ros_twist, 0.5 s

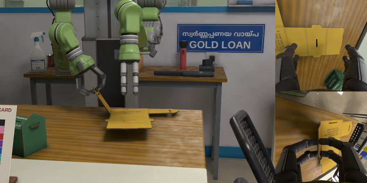R 475 -13 84, 12 52 -85, -7 86 51, 0, tips 17 -13 129, 18 2 127, -18 2 127, -18 -13 128. L 648 104 131, 25 0 -97, 97 0 25, 126, tips 18 74 147, 18 -74 146, -18 -74 147, -18 74 147. Base. Camera 1881 120 442, -97 1 -25, 1 100 -1

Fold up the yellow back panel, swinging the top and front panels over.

right_twist: {linear: {x: -0.028, y: 0.000, z: 0.012}, angular: {x: 0.01, y: -0.30, z: 0.00}}
right_gripper: {position: 0.000}
right_thumb: {thumb_x: 0.000, thumb_y: 0.000, thumb_z: 0.000}
right_index: {index_x: 0.000, index_y: 0.000, index_z: 0.000}
right_middle: {middle_x: 0.000, middle_y: 0.000, middle_z: 0.000}
right_ring: {ring_x: 0.000, ring_y: 0.000, ring_z: 0.000}
left_twist: {linear: {x: 0.115, y: -0.011, z: -0.014}, angular: {x: 0.00, y: 0.28, z: 0.01}}
left_gripper: {position: 0.126}
left_thumb: {thumb_x: 0.000, thumb_y: 0.000, thumb_z: 0.000}
left_index: {index_x: 0.000, index_y: 0.000, index_z: 0.000}
left_middle: {middle_x: 0.000, middle_y: 0.000, middle_z: 0.000}
left_ring: {ring_x: 0.000, ring_y: 0.000, ring_z: 0.000}
cmd_vel: {linear: {x: 0.000, y: 0.000}, angular: {z: 0.000}}
